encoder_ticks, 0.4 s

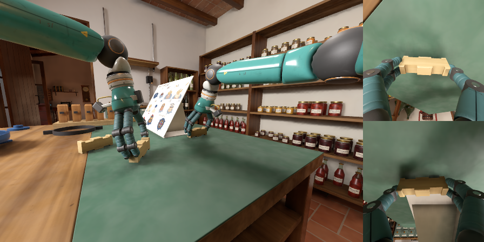R joints 96 52 -59 62 -102 71 99, 726 -226 30, 36 14 -92, -37 93 -1, 91, tips 0 -56 146, 12 51 147, -12 51 147. L joints 114 43 -83 81 -72 74 43, 545 6 40, -7 -23 -97, 96 -29 0, 90, tips 0 56 146, 12 -51 147, -12 -51 147. Torso joints 403. Base. Head -14 8. Camera 188 -22 150, 96 -24 -14, -24 -97 0
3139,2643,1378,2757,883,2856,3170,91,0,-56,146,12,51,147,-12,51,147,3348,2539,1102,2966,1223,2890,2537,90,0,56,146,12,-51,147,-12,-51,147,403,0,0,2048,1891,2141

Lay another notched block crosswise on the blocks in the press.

3150,2683,1391,2845,900,2894,3186,76,0,-39,146,12,37,147,-12,37,147,3408,2677,1085,3120,1204,2871,2921,75,0,38,146,12,-37,147,-12,-37,147,403,0,0,2048,1891,2141
